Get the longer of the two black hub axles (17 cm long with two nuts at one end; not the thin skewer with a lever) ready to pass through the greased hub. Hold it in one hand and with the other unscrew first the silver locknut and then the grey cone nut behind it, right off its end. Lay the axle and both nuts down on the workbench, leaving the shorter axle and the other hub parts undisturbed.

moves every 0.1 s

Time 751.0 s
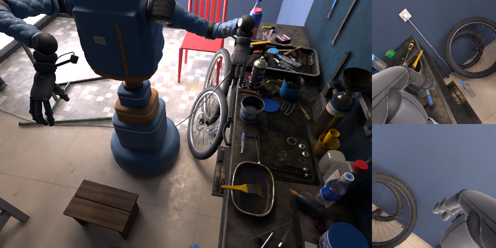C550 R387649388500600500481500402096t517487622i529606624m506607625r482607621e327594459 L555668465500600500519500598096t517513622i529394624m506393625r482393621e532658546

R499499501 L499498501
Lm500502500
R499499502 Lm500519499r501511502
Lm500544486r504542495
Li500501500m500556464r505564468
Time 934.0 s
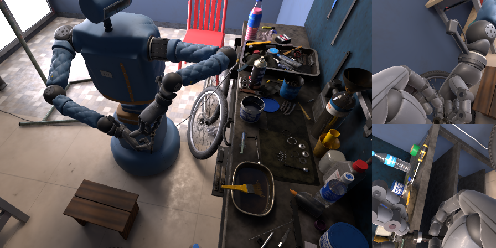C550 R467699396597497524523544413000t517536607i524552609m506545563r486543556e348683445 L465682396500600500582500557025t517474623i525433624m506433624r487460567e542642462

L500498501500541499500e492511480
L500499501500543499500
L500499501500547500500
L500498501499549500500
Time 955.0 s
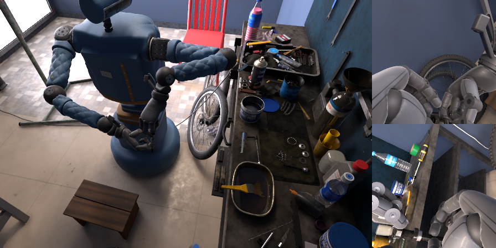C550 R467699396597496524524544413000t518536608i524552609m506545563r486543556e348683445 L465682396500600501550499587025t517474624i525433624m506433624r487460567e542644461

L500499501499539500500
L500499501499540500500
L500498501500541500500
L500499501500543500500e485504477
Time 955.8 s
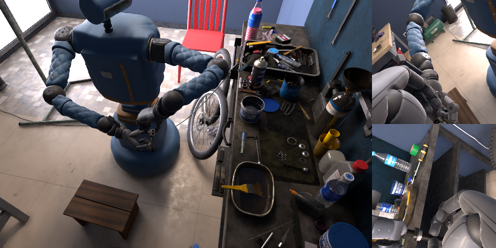C550 R467699396597496525524544413000t518536608i524552609m506545563r486543556e348682445 L466682396500600500594500465025t517474624i525433624m506433624r487460567e531645444

L499499501500550500500
L499499501500549499500e462491470
L500499501500549499500
L500498501499548499500e466492479
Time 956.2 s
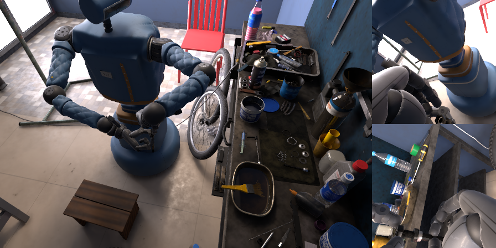C550 R467699396597496525524544413000t517536608i524552609m506545563r486543556e348683445 L465682396499600501544501410025t517474624i525433624m506433624r487460567e516642432

L499500501499543499500e469478486
L499499501499539499500e471464493
L499497501499540500500e470463497
L499498501500544500500e472466501
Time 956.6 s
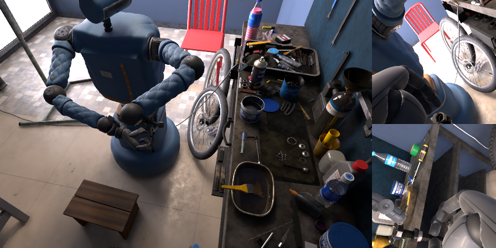C550 R467699396597496525524544413000t517536608i524552609m506545563r486543556e348683445 L465682396500600500489500401025t517474624i525433624m506433624r487460567e504629429

L499499500500536500500e479479500
L499498501500518500500
hold
hold
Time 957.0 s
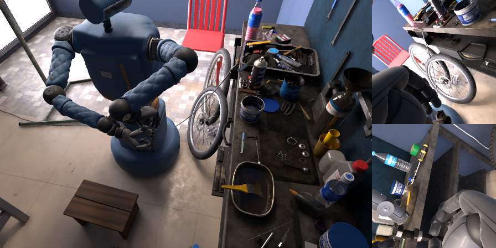C550 R467699396597496525524544413000t517536608i524552609m506545563r486543556e348683445 L465682395500600501450501413025t517474624i525433624m506433624r487460567e500624430

hold
L499501501t500494500i500504500m500504500
L500502501499500500500
L500501502i500504500m500504500
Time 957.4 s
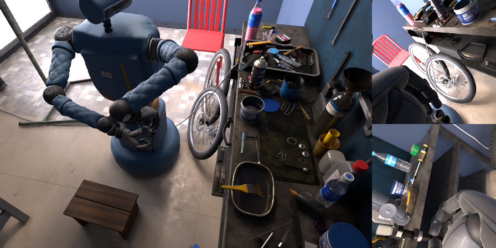C550 R467699396597496525524544413000t517536608i524552609m506545563r486543556e348683445 L465683395500600500450500413018t517470624i525435625m506435624r487460567e500624430

L500499502499496500500t500495500i500505500m500505500
L500499502500476500500
L500499502500456500500t500499499i500501500m500499500e509506501
L500499501500448500500t501492497i500503499m500502499r500500498
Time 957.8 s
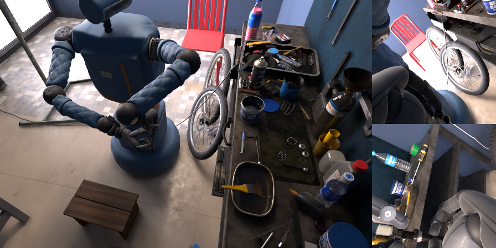C550 R467699396597496525524544413000t517536608i524552609m506545563r486543556e348683445 L466684395500600500483500401012t517467624i525438625m506439624r487460567e503625430

L500498502500446500500t502484494i500506497m500505497r500500497e529515509
L500498503500446500500t502481494i499508497m500508497e537521513
L500498503500446500500t503482493i499510496m500506497r500500497e539520518
L499498503500446501500t503483494i499513496m500504498r500500497e541520524
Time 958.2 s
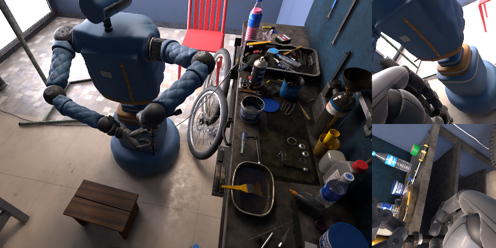C550 R467699396597496525524544413000t517536607i524552609m506545563r486543556e348683445 L466684396501600500561499421004t516462622i525437624m506445621r487460564e518632437

L499497502499446501500t504485494
L499497502499446500500t504486495m500501500r500500497
L498497503499447500500m500500501r500500497
L498497503499451501500t504488496i499513496m500499501e525505532
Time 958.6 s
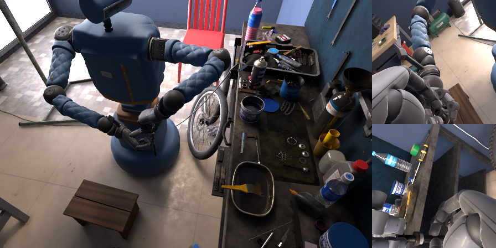C550 R467699396597496525524544413000t516537607i524552609m506545563r486543556e348683445 L466684396501600500598499481003t515461622i525437625m506447620r487460561e535638451

L498498502499456501500t504489496i499510497m500498501r500499497
L498498502500459500500t504491497i499509497m500498501
L498497502500462500500t504492497m500498501
L498497502500464500500t503492498i499510497r500499499
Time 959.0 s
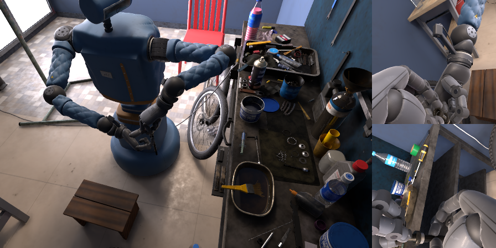C550 R467699396597496525524544413000t516537607i524552609m506545563r486543556e348683445 L465684396501600500585500552005t516463622i525437625m506445622r487459558e541640461

L498498501500464501500t503492498e503505503
L498498501500463501500r500499499e500506497
L499498501500462500500
L498498501500460500500i499508498e490493485
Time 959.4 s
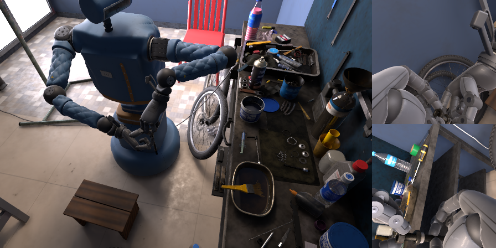C550 R467699396597496524524544413000t516537607i524552609m506545563r486543556e348683445 L465684396500600500544500590006t517464623i525438624m506445622r486458557e542641462

L498498501500457500500e485493477
L498498501500455500500
L498498500500452499500t502492498
L499498500500453499500t502493498i499507498m500499501
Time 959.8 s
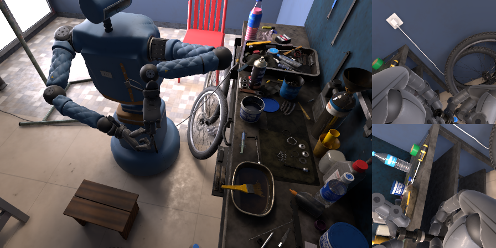C550 R467699396597496524524544413000t516537607i524552609m506545563r486543556e348683445 L465683396500600499478500598006t517464623i525438625m506445622r486457556e533635451

L499497501500470499500e475483479
L499495501500489499500t502493498
L500494501t502494498i499506498m500499500
L499494501i499505498
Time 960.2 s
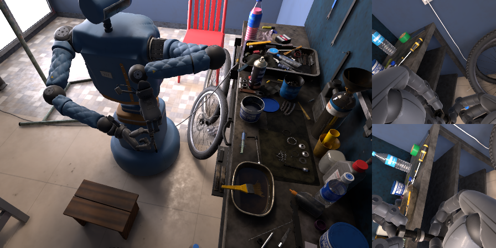C550 R467699396597496525524544413000t517537607i524552609m506545563r486543556e348683445 L465683396500600499453501588007t517465623i525438625m506444623r486457556e527631446

L499495501500500500500t502495498m500498500
Lm500499500r500500501
Lt500497499i500501500
Lt499497499r500501502
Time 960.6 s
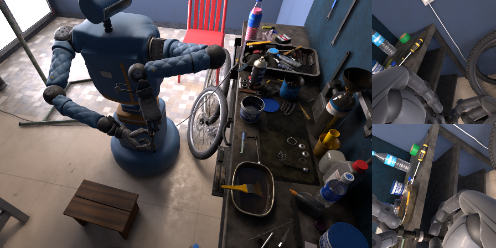C550 R467699396597496525524544413000t517536607i524552609m506545563r486543556e348683445 L465682396500600499453501588002t518460622i524443623m506442623r486457557e527630446

Lt499496499m500501500r500501502
Lt500496499i500501500
L499499501501500500500t500499500i500499500r500500502
Lt500506502i500496501m500496501r500501504
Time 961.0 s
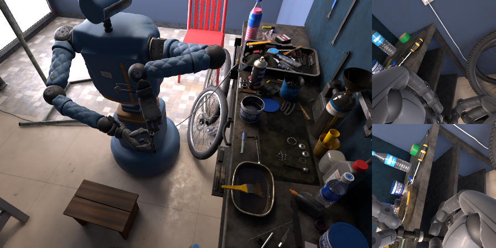C550 R467699396597496525524544413000t517536607i524552609m506545563r486543556e348683445 L465682396500600500453500588000t517457621i524443623m506442623r487458559e527630446

L499500502t500514502i501491501m500492501r500501506
Lt500516502i501491501m500491501r500501507
L499500502500511500500t500515502
L499500502500531500500t499512501r500500502
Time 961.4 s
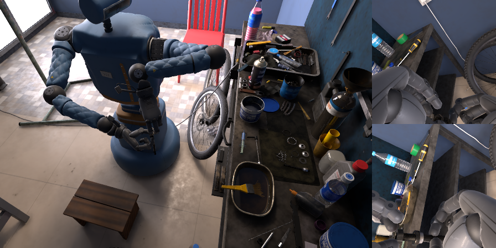C550 R467699396597496525524544413000t517537607i524552609m506545563r486543556e348683445 L465682396500600500459500591021t517471623i525434624m506434624r487460566e528632447

L500499502500544500500t500504500
L501499502500546500500t500499500e526522527
L500499502500545500500
L499498501500543501500
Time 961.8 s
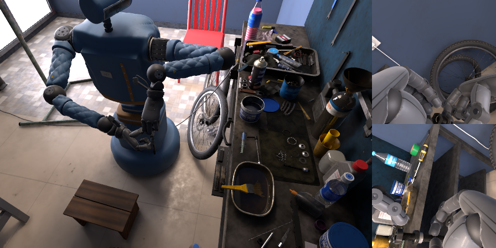C550 R467699396597496525524544413000t517537607i524552609m506545563r486543556e348683445 L465682396501600501525499597025t517475623i525433624m506433624r487460567e540641458

L500499501500541501500
L500499501499541501500
L500499501499540500500
L500499501499540500500
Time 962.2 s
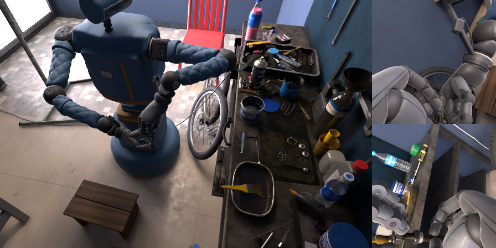C550 R467699396597496525524544413000t517537607i524552609m506545563r486543556e348683445 L465683396500600501577499564024t517474624i525433624m506433624r487460567e542645461

L500499501500541500500
L500499501500542500500e486503479
L500499501500545500500
L500500502500548500500
